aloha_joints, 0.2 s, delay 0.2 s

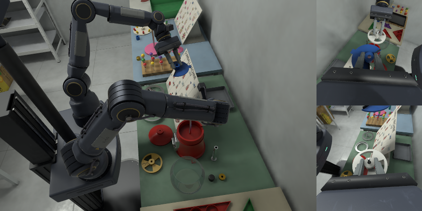R joints -12 41 -23 78 44 80 61, 531 -88 351, -11 76 -64, 99 14 0, 29. L joints -7 25 -10 85 38 65 84, 534 101 433, 16 -75 -64, -98 -21 0, 27. Torso joints 579. Base. Camera 299 -638 1050, 11 65 -75, 96 -27 -10
[-0.127, 0.439, -0.176, 1.491, 0.660, 1.135, 1.462, 0.24, -0.215, 0.723, -0.409, 1.354, 0.775, 1.393, 1.069, 0.27, 0.579, 0.000, 0.000, 0.000]

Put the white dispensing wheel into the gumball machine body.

[-0.127, 0.439, -0.175, 1.491, 0.661, 1.135, 1.461, 0.00, -0.167, 0.839, -0.408, 1.397, 0.827, 1.301, 0.927, 0.00, 0.579, 0.000, 0.000, 0.001]
